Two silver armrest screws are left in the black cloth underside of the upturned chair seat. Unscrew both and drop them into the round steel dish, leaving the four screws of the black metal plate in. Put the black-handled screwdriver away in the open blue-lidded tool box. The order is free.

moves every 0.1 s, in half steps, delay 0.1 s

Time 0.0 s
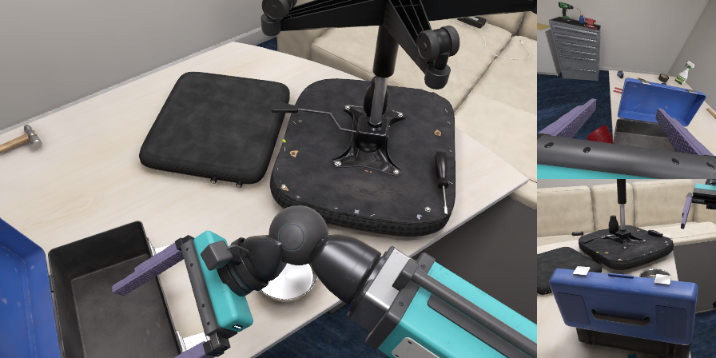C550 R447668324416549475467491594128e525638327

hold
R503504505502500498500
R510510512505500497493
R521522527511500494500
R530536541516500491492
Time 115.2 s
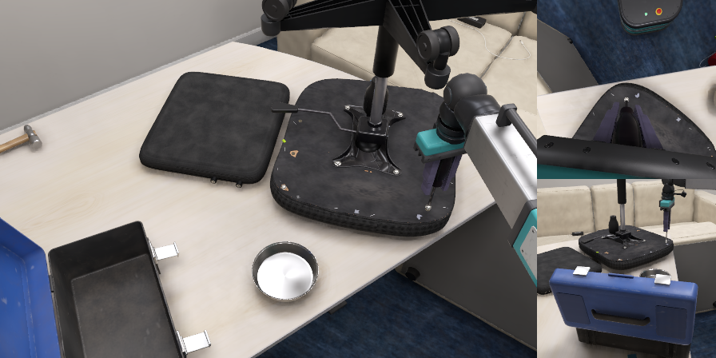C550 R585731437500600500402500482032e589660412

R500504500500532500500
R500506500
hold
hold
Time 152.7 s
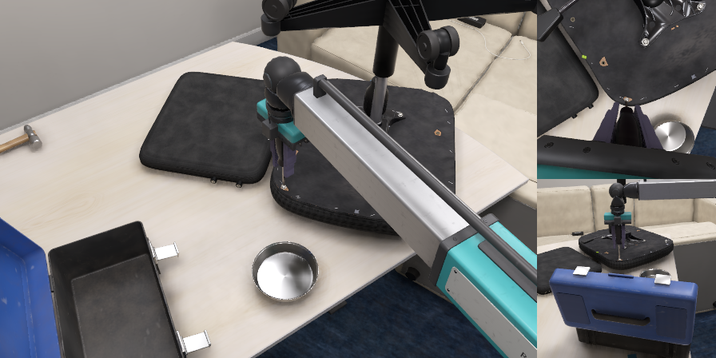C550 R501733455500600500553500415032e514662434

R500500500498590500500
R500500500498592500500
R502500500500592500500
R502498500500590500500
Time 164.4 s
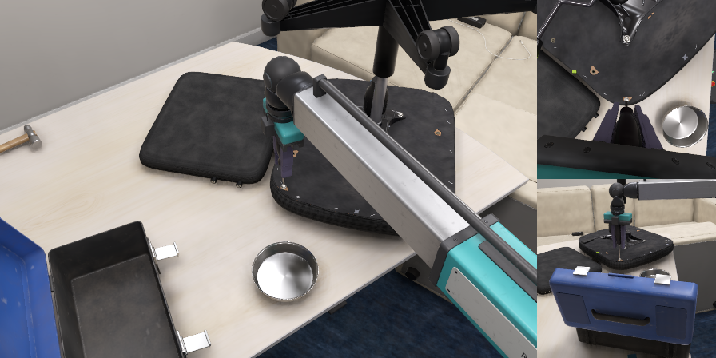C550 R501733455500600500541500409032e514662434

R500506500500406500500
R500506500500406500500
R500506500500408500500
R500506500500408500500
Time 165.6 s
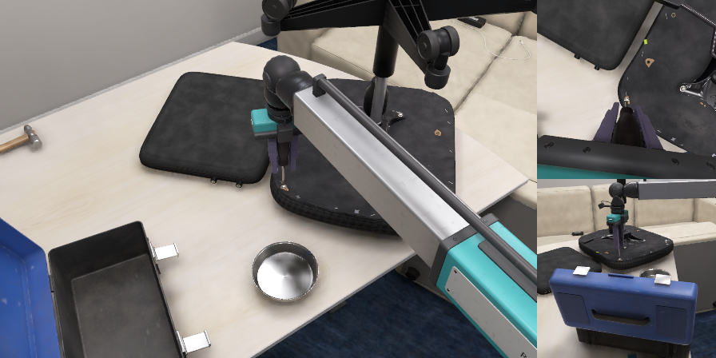C550 R501732455500600500600500506032e514662434

R500500500500590500500
R500500500500592500500
R500498500500592500500
R500500500500592500500
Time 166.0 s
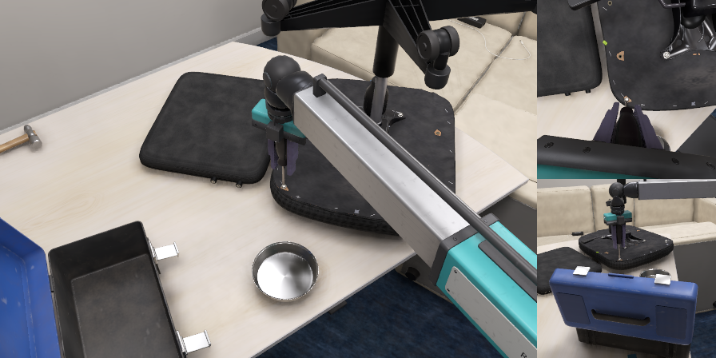C550 R501732455500600500582500443032e514662434

R500500500500590500500
R500500500500590500500
R500498500500592500500
R500498500500592500500
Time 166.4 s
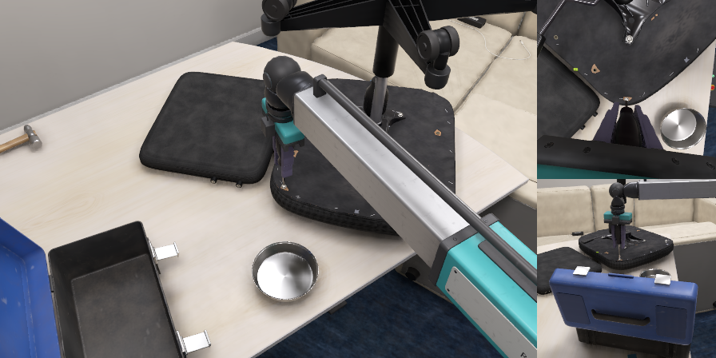C550 R501733455500600500530500405032e514662434

R500500500498592500500
R500500500498592500500
R500500500500592500500
R500500500500592500500
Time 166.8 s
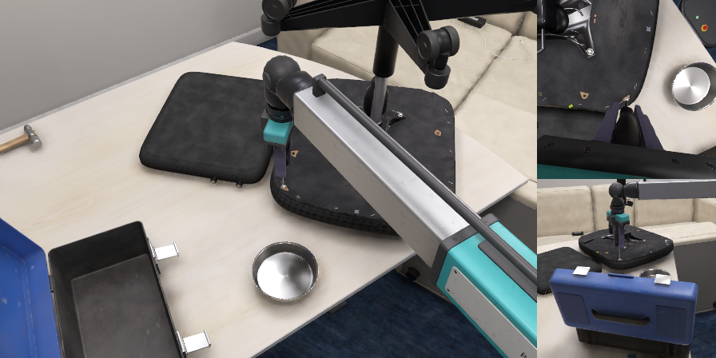C550 R501733455500600500464500407032e514662434

R500500500500592500500
R500500500500590500500
R500498500500590500500
R500500500500568500500
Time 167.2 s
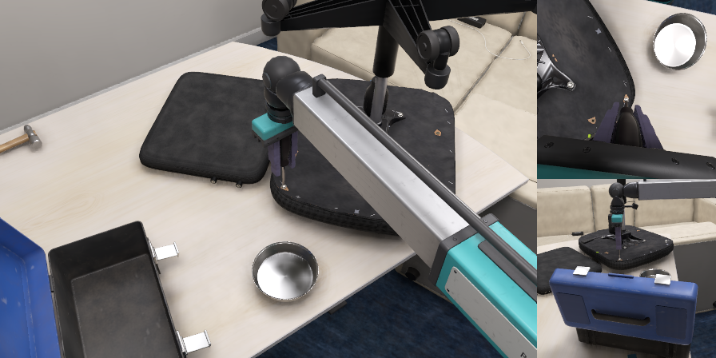C550 R501733455500600500414500449032e514662434

R500504500500534500500
R500506500
hold
hold
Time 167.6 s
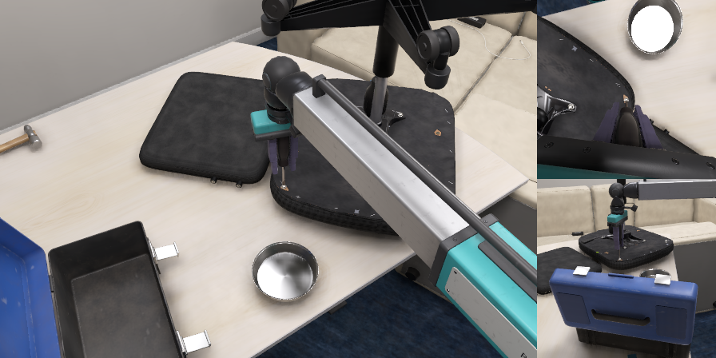C550 R501733455500600500402500479032e513662434

R500506500500462500500
R500506500500424500500
R500506500500408500500
R500506500500406500500
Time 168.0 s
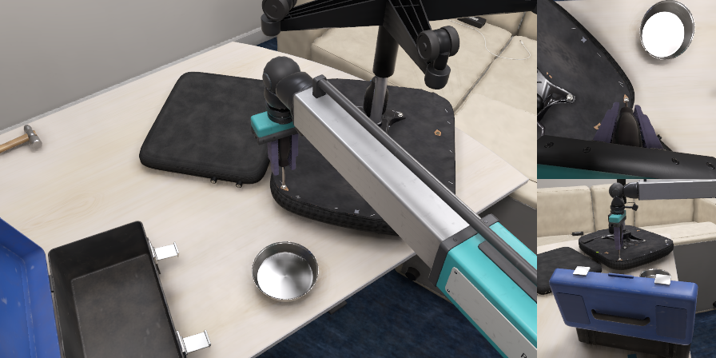C550 R501733455500600500407500462032e514662434

R500506500500404500500
R500506500500404500500
R500506500500406500500
R500506500500406500500
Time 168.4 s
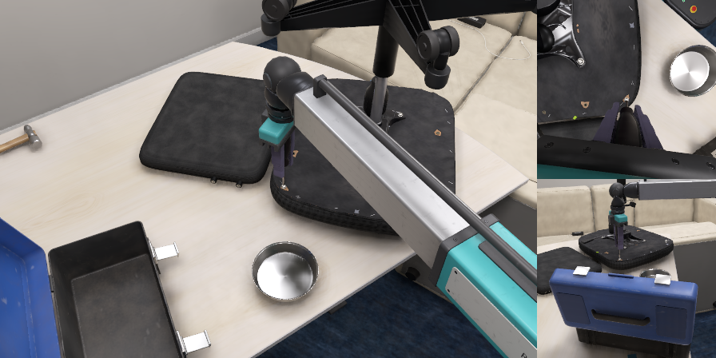C550 R501733455500600500459500409032e514662434

R500506500500406500500
R500506500500406500500
R500506500500406500500
R500506500500406500500
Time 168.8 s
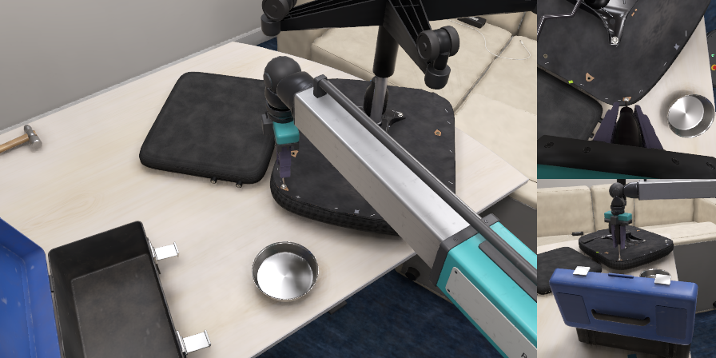C550 R501733455500600500524500403032e514662434

R500506500500406500500
R500506500500406500500
R500506500500404500500
R500506500500404500500
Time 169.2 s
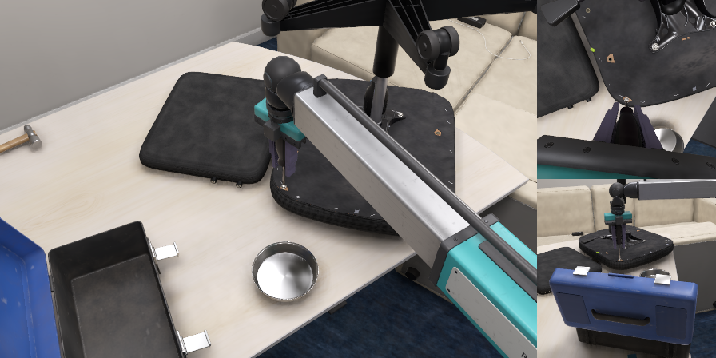C550 R501733455500600500579500439032e514662434

R500506500500406500500
R500506500500406500500
R500506500500408500500
R500502500500436500500
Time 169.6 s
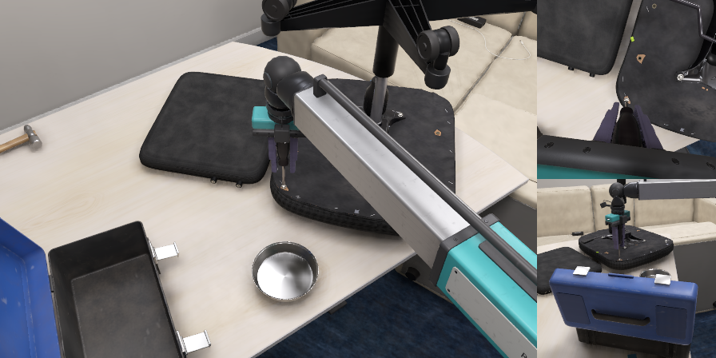C550 R501733455500600500600500501032e514662434

R498498500
R498496500500522500500
R500496500500564500500
R502498500500584500500
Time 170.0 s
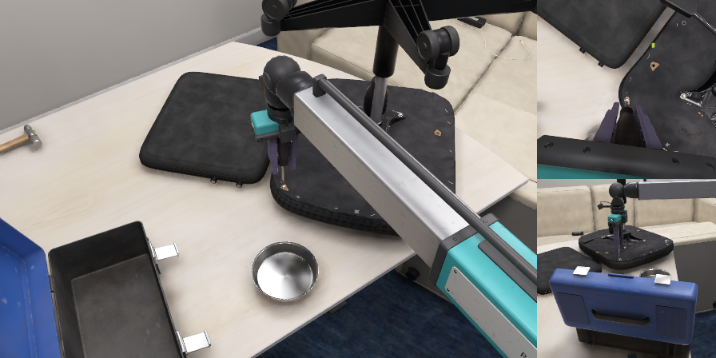C550 R501732455500600500598500522032e514662434

R500500500500590500500
R500500500500590500500
R500500500500590500500
R500498500500592500500
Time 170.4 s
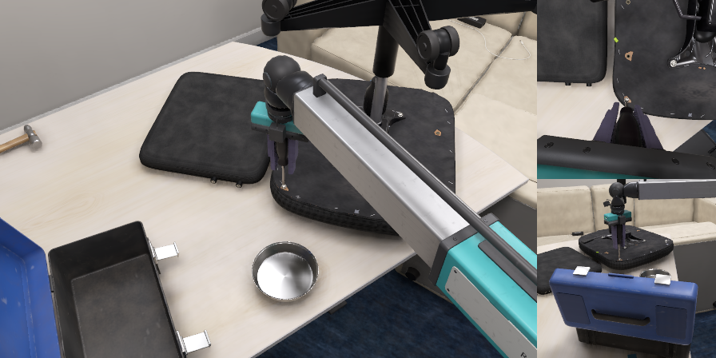C550 R501732455500600500591500459032e514661434

R500500500500592500500
R500500500498590500500
R500500500498590500500
R500498500500592500500
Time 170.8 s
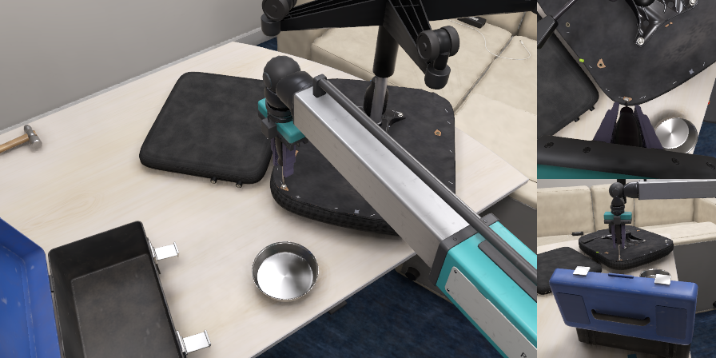C550 R501732455500600500547500412032e514662434

R500498500500592500500
R500500500500590500500
R500500500500590500500
R500500500500590500500
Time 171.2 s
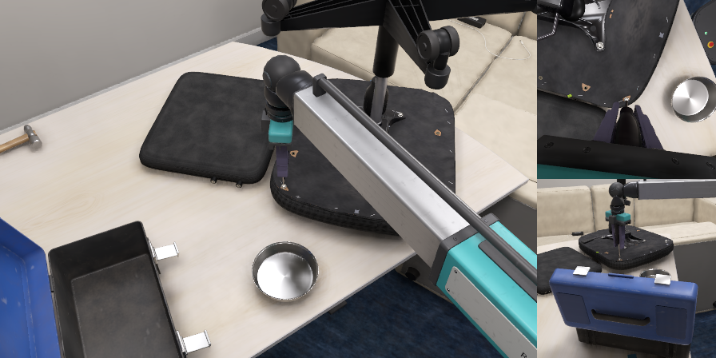C550 R501732455500600500482500402032e514661434

R500500500500592500500
R500500500500592500500
R500500500500590500500
R500498500500590500500
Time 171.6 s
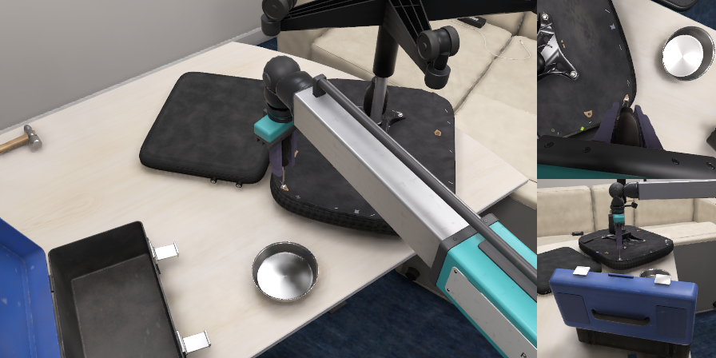C550 R501733455500600500425500434032e514662434

R500500500500568500500
R500504500500532500500
R500506500
hold
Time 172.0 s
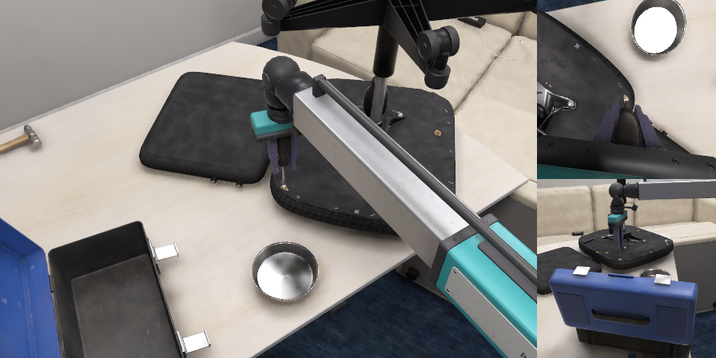C550 R501733455500600500403500475032e513662434

hold
hold
R500506500500464500500
R500506500500426500500
R500506500500408500500
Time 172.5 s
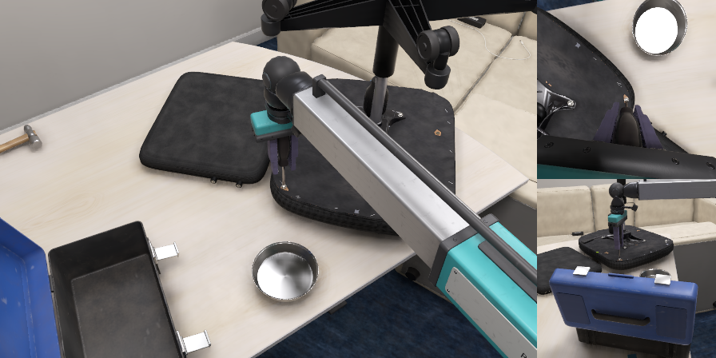C550 R501733455500600500406500466032e514662434

R500506500498408500500
R500506500498408500500
R500506500500406500500
R500506500500406500500
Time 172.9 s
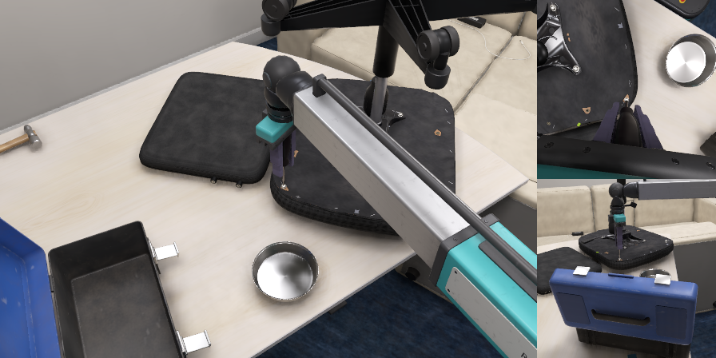C550 R501733455500600500446500416032e514662434

R500506500500408500500
R500506500500408500500
R500506500500408500500
R500506500500408500500
